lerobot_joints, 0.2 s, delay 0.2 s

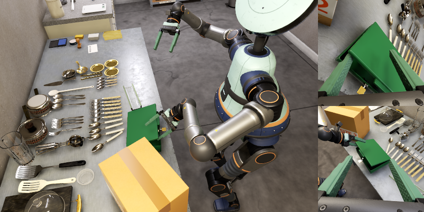R joints 51 64 -15 115 -69 78 -11, 425 -203 385, 36 75 -55, 86 -50 -11, 80. L joints 82 34 -105 121 27 -84 -23, 487 115 126, 73 5 -69, 60 -53 60, 80. Torso joints 345. Camera 414 838 1018, 4 -71 -71, -100 0 -5
{"right_j1.pos": 50.6, "right_j2.pos": 64.1, "right_j3.pos": -14.6, "right_j4.pos": 114.9, "right_j5.pos": -69.4, "right_j6.pos": 78.4, "right_j7.pos": -10.7, "right_grip.pos": 100, "left_j1.pos": 81.9, "left_j2.pos": 34.0, "left_j3.pos": -104.7, "left_j4.pos": 121.2, "left_j5.pos": 27.0, "left_j6.pos": -83.9, "left_j7.pos": -22.9, "left_grip.pos": 100, "t1.pos": 344.8}

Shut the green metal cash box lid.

{"right_j1.pos": 41.8, "right_j2.pos": 62.8, "right_j3.pos": -23.4, "right_j4.pos": 123.9, "right_j5.pos": -88.6, "right_j6.pos": 65.2, "right_j7.pos": 8.4, "right_grip.pos": 100, "left_j1.pos": 81.0, "left_j2.pos": 34.7, "left_j3.pos": -106.0, "left_j4.pos": 126.7, "left_j5.pos": 24.5, "left_j6.pos": -86.8, "left_j7.pos": -21.8, "left_grip.pos": 100, "t1.pos": 344.9}
